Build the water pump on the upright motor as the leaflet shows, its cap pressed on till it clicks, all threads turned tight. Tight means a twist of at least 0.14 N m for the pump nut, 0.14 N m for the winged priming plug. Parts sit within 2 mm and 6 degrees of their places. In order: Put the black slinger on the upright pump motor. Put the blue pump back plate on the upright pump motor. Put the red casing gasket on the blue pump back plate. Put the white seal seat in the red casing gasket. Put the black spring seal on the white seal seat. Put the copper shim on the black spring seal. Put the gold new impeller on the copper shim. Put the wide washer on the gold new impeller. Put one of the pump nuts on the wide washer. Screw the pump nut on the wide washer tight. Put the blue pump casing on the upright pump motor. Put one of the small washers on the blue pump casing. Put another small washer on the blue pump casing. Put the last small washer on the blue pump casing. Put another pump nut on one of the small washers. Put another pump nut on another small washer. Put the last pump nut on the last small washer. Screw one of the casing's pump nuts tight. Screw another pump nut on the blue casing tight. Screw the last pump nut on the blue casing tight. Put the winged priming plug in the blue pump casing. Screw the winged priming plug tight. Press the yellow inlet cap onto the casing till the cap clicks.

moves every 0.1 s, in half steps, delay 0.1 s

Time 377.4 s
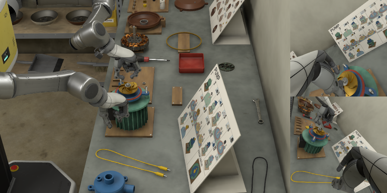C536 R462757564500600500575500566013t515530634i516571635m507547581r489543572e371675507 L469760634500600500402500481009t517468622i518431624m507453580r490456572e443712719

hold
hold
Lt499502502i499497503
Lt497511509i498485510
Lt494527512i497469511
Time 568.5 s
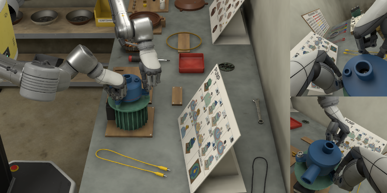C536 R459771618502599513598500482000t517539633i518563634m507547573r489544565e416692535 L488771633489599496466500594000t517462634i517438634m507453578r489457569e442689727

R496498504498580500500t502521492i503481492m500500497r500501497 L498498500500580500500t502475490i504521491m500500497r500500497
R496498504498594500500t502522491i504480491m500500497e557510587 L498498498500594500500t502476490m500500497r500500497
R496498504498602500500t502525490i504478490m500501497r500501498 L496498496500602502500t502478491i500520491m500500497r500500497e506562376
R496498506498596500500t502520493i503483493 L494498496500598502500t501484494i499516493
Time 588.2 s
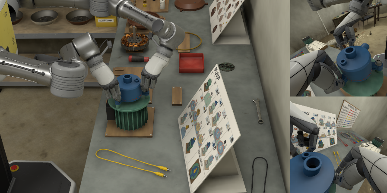C536 R459771619521597506543496410000t517539634i517562635m507548573r490545565e429705554 L488771633480598507551504586000t517461634i518437636m507453574r489455565e443709696

R500504500500512502500t502522491i504477490r500500499e502524508 L498502500502522500500t502479492i503523490m500500499
R502504500500512502500t502523491i503477490m500500499e500536504 L494502502502522500500t502478491i502525489m500500499r500500499
Rt502524490i502476489m500500499 L490504502502516500500t503477491i503527488m500500499
Rt502519493i498480491 Lt502482494i501521492
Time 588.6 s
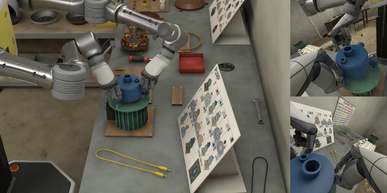C536 R459771618520598505537497407000t517539634i521561635m507548572r490545564e429709555 L488771632481598509561504579001t516462634i519437636m507453573r489455564e439709680

Rt501507498i500494498 Lt501493498i500507498
Rt500501500i501501500m500500501 Lt500499500i502498501m500500501r500500501
Rt500500499i501501500 Lt500500499
Ri501501500 Li501498500
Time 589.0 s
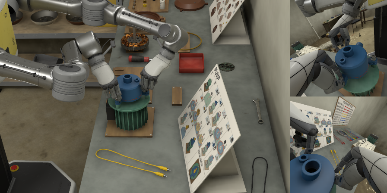C536 R459771618520598505537497407003t516537633i522563636m507548573r490545564e429709555 L488771632481598510562504578004t516464634i519436636m507453573r489455565e438709679

Rt500499500i501501500 Lt500500499i501498500
Rt499498500i501504500 Lt500502500i501495500
Rt499496500i501505500 Lt499503500i500494500
Ri501503500 Lt499503500i500493500
Rt499496501 Lt500503500i500493501
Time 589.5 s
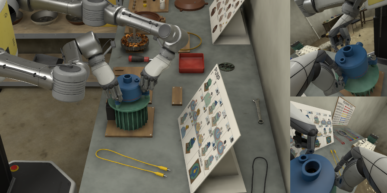C536 R459771618520598505536497407006t516535633i523567636m507548573r490545564e429709555 L488772632481598511562504578009t516467633i519431635m507453573r489455565e438709679

R498500502500494498500 Lt500501500
R496498502500456498500t499496501e488460470 L490494504t500498500i498501499m499500507r500501506e502502508
R498496500500414498500 L490490504t500493499i498507498m500500505r500501504
R500494496500390500500 Lt501492498i499509497m500500501r500500501
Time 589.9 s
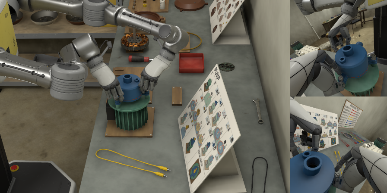C536 R460771619519598511563497422010t515531634i523567636m507548573r490545564e426703548 L488771632481598511563504578007t516465633i518431635m507453578r489456569e439709680

R498496496500392500500t500501500i497501500m500500503r500499503 Lt500493498i500508498m500500497r500499497
R498496496502428498500m500499505r500499505 Lt500494498i501507498m500500497r500500497
R498496500502470498500i496501500m500499505r500499505 Lt500497500i500502500m500500497r500500497
Ri497501500m500500504r500500504 Lt500497499i500499500m500500497r500500497
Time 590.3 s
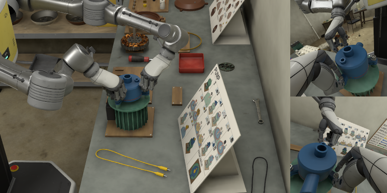C536 R459771618511598518593497464009t516532634i520568636m507547578r490543569e416700534 L488771632481598511563503578003t516463633i517436634m507453575r489456566e439709680

Ri497501500 Lt500498500i500498501m500500497
Lt500499500r500499499
Li500501500r500499500
R496498502500514500500i499500500 L494496502500492498500i500501500
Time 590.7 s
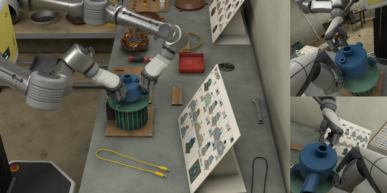C536 R459771618511598519593497464010t516532634i517569636m507547580r490544571e416700533 L488771632481598511563504578004t516463633i517434635m507453572r489455564e439709680

R496498504500540500500m500500501e531510538 L492498504500476498500i500500499m500500501r500501500
R496500506500560500500 L490500510498462500500i500501500r500501500
R496500510500572498500 L492500512496454500500
R494500506498576498500t500501500i500498500e547522577 L494498506496452500500t500502500i499496501m500500508r500501508e509492590
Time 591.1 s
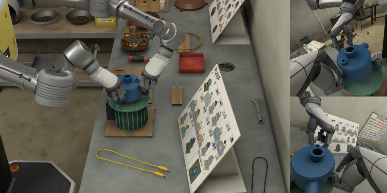C536 R459771619518597514568497427010t516532634i516569636m507547580r490544571e423704543 L488771633480598506539503592003t516463633i517434635m507453573r489456564e444708703

R494498502498554500500t501504500i501495500 L494496502498466500500t499503501i499500501
Ri501494500 Lt500495499i500505499m499500505r500500505
Rt501504500i501494500 Lt501493498i501507498m499500499r500499499
Rt500503500i500494500 Lt501491498i501508498m500500497
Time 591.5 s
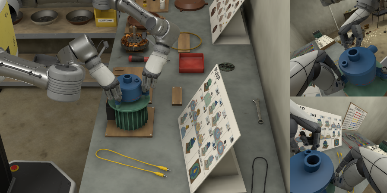C536 R459771618520597510555497417004t516536634i517564636m507547580r490544571e427705550 L487771633479598503529503596002t516463633i517437634m507453579r489456570e444706711

R498500502t500504499i500494498 Lt501492498m500500497r500500497
Rt500506498i501493497m500500498r500500499 Lt501491498i501506498
Rt501509498i502491497m500500497r500500498 L498500502t501489497i502508497m500500498
R498502502t501508498i502490497 Lt501488497i502510497r500500499
Rt501509498i502489497m500500498r500500498 L496502502t501488496i502511496m500500498
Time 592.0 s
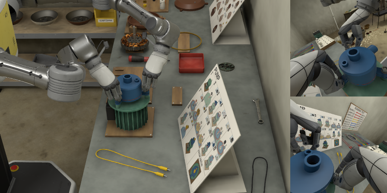C536 R459771618520597510555497417001t516538634i518562636m507547578r490544569e427705550 L487771633479598503529504596000t517462634i518437635m507453575r489456567e444706711

R498502502t501510497i502487496m500500498r500500498 Lt501487496i501512496r500499499
Rt501511497i502486496m500500498 Lt501485495i501513495r500499499
R498504502500502500500t501512497i502485495m500500498 L498502500t501484495i502514495m500500499
R498504502500506500500t501513496i502484494r500501499 L498502500500508500500t502483494i503515494r500500499
R498502502500510500500t501514495i502483493m500500499 L496502500500516500500t502482494i503516494m500500499
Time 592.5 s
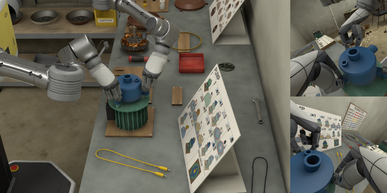C536 R459771618521597509554497416000t517538634i518562636m507547575r490544567e427706551 L487771633479598503531504595000t517461634i518437635m507453574r489455566e444707710

R498504502500512500500t501515495i503482493m500500499r500501499 L496502500500520500500t502481493i503518493m500500499r500500499
R498504502500512500500t501516494i503481492r500500499 L496502500500522500500t502480493
R498502502500512500500t501518494i503480492m500500499e506500514 L496502498500522500500t502479492i503520492m500500499r500500499
R498504504500512502500t501519493m500500499r500500499e508492516 L496502498500522500500t502478491i503521491m500500499
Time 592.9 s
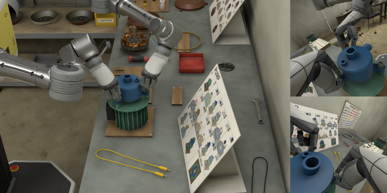C536 R459771618522597507545497411000t517538634i517561636m507547574r490545566e428706553 L487771633480598506546504589000t517461634i518437635m507453573r489455565e444708702

R498504504500512502500t502520493i504479491 L496502500500522500500t502477491i503522491r500500499
R498502502500512500500t501521492i504477490m500500499r499500499e504518512 L498502500502522500500t502476490i504523490m500500499
R500504502500512500500t502521492i505476490m500500499 L498502498502522500500t503475490i505524489r500499499
R500504500500510500500t502522492i503475489m500500499r500500499e500524502 L494504498502522500500t503474489i505526488m500500498
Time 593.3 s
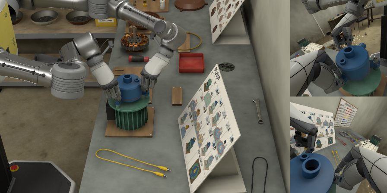C536 R459771618522597506538497407000t517538634i517561636m507548573r489545565e429707555 L488771632480598509559504581000t517461634i517436635m507453572r489455564e442709689

Rt502524490i502475488m500500499e500522504 L490504500502516500500t503473488i503528486r500499499
R500504502t502520493i504479491 Lt502478491i504523490
R500504502t500508498i501492498 Lt501491497i502509497m500500501
Rt500499500i499500500m500500501r499500500 Lt500499500i500499500r500501501
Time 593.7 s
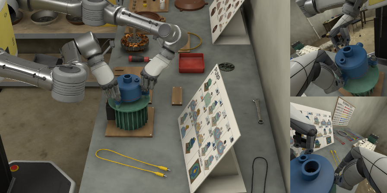C536 R459771618522597505537497407000t517538634i518562636m507548572r489545564e429710555 L488771632481598510562504578001t517462634i517437635m507452571r489454563e438709679

Ri499500500 Lt500501500
Rt500499500i500500499 Li500499500
Rt500499500i500501499 Li499499500
Rt499497500i499503500 Lt500502500i499497500
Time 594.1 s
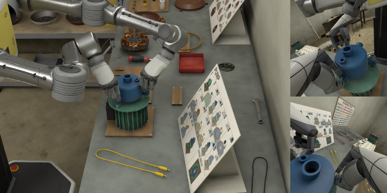C536 R459771618522597505537497407003t516537634i517563636m507548573r488545564e429710555 L488771632481598511562503578003t516464634i517435635m507452572r489455564e438709678

Rt499494500i498507500m500500501r501500502 Li499496500
Rt499493501m500499503r501499504 Lt500502500i499496500
Rt499492501m500499504r501499505 Lt500502500
R498500500500494500500t499494501i500501500m500499504r500499504 Li500501500
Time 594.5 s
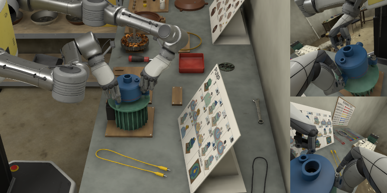C536 R459772618522598505537497407013t515529634i516570636m507547577r489544569e429710555 L488772632481598511563503578008t516466634i516431635m507452572r489455564e438709678

R500496498500458500500i500499500m499500502r500500503e485470466 L490496504
R500492498500416500500t500502500m499500502 L490492504
R500492496500392500500t501504500m500501502e440458397 L488492504
R500494494502390498500t501505500e426466389 Lm500500502r500500502e504500512
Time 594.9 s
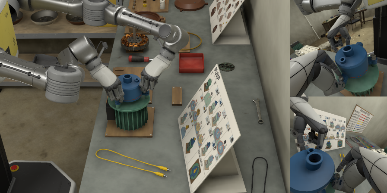C536 R460771618516598514577497436012t515530635i516569636m507547579r489544571e423703542 L488771632481598511563503578008t516466634i517432635m507453572r489455564e439709680

R500494496502424498500 Lt500501500i500500501m500499504r500501504
R498494500502468498500 L492496504498500500500r500501504
Lm500500502r500501503
Li500500499m500500502r500500502
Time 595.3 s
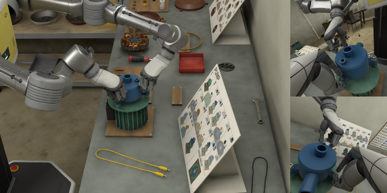C536 R460771618511598519594497465009t516533635i516569636m507547580r489544571e416700533 L488771632481598511563504578009t516467634i517432636m507452576r490456569e439708680

R498498502 Lm500500502r500500502
Lm499500502r500500502
R496500502500516500500t500499500 L492496504500494498500i500499500m499500502
R496500504500550500500 L492496506500478498500
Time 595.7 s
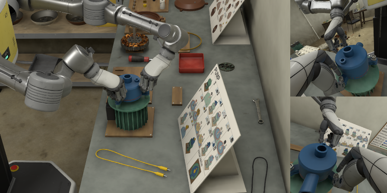C536 R460771618511597519592497461009t516533635i516569636m507547580r489544571e416701533 L488771631481598511562503579009t516467634i517432635m506452578r489456571e440708683

R496500508500578500500e557520577 L494498514500464500500t500501500m500501502r500500501
R494500512498590500500e562524595 L494500514498458500500t500496499i500503499m500501501r499500500
R492498510496584500500t500501500i500497500e551526589 L496500508498460500500t501488497i501511497m500501498r500500498
R492498504496550500500i501494500 L494498502498476500500t499502501i499498501m500500499r500500499
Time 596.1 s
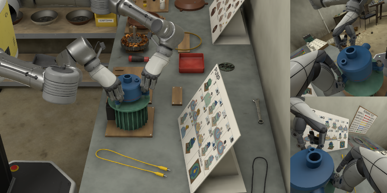C536 R459771619521597509551497414009t516532635i516568636m507547580r489544571e427706549 L487771633479598506537503593001t517462632i517435634m507453578r489456570e444706705

R496498500498518500500i501494500 L494498500498490500500t499502501m500500501r500500501
R498500498498504500500i501494500 Lt500495499i501506498r500500501
Rt501508498i501493497 Lt502476491i504525490m500500498r500500498
Rt501509498i501493497m500500498r500500499 Lt503469487i506531486m500500496r500500497
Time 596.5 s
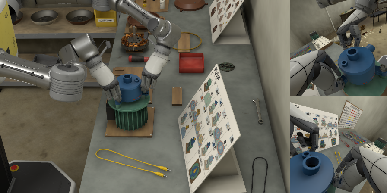C536 R459771618521597508548497413005t516534634i517563636m507547580r489544571e428706552 L487771633479598505535503594000t517462633i517438634m507453579r489456570e444706708

Rt501509498i501492497r500500498 Lt503471488r500500497
R496498502t500506499m500500497 Lt503471487i505527487m500500497r500500497
Rt500506499i501491498r500500498 Lt503470486m500500497r500500497
R498500502t500506498i502489496m500500498r500500498 Lt503469485i505528486m500500497r500500497
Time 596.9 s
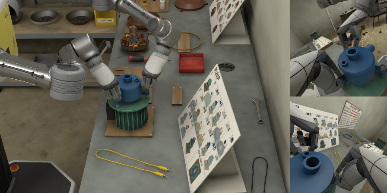C536 R459771618521597508549496413001t516538634i517563636m507548577r489544569e428706552 L487771633479598504535503594000t517461633i519439634m507453574r489456566e444706708

R498502502t500508498i502488496 L498500502t503468485i505529485m500500497r500499497
Rt500509497i502487495m500500498 L498502502t504468484i505530484m500500497r500499497
R498504502t500509497i502486495r500501499 L502506500t504468484m500500497r500499497
Rt500509497i503483494 Lt502475486m500499497r500499498
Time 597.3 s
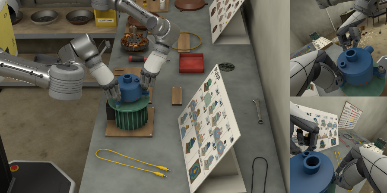C536 R459771619521597507548496413000t517539633i517563636m507548575r489544567e428707552 L486770633479598504535503594000t518453630i519446631m507453571r489455562e444706708

Rt500510497i503482494r500500499 L506508500500502500500t502475486r500499498
R500504502500504502500t500511496i503481493m500500499r500500499 L506508498500510498500t502475486m500499498r500499499
R500504502500508502500t500512496 L506508498500518498500t502475486r500499499
R498504502502510500500t500514496i504480492m500500499r500500499e506496514 L506508498500522498500t502475486
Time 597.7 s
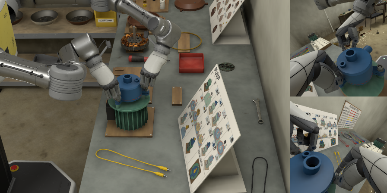C536 R459771619521597507545496411000t517539633i517563636m507548574r489544566e428707553 L486770633479598506543504590000t518453630i519445632m507451568r489454560e444707704

R498504502502510500500t500515495i504479491 L506508496500524498500t502475487
R500504502500510500500t500516494i504477490m500500499r500500499 L506508496500524498500t502475487
R500504500500510502500t500516494i503476490e502522508 L506508494500524498500t503473486i506527485
R502504500500508502500t500517493i503475489m500500499 L504508494500524496500t503474486
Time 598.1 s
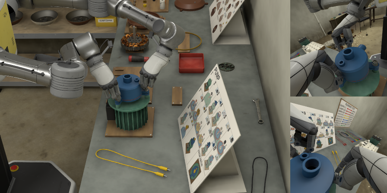C536 R459771619522597505539496408000t517539633i518563636m507548573r489544565e429707555 L486770634479597510555504583000t518452630i518443632m507451568r489453560e442708692

R502504500502506502500t500519493m500500499r500501499e500520504 L502508492498522496500t503474486i506529484
Rt501520492i505474488m500500499e500512502 L502508492498514496500t502474486
Rt500513495i502482493 Lt502475487i506528484
R502504502500500500500t500503499i500496499r500499500 Lt500486494i503518492m500501503r500501503
